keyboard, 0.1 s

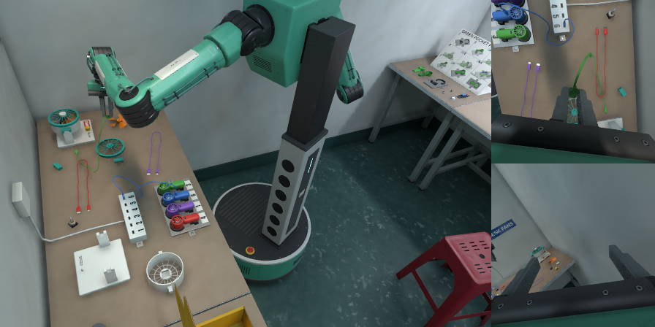R 198 779 1724, -99 7 11, 13 30 94, 110. L -446 826 1088, 0 96 -29, -99 -4 -13, 14. Base. Camera 1126, 7 69 72, 100 -9 0

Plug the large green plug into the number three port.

L> d15 r15 s12 k2 e2 x14
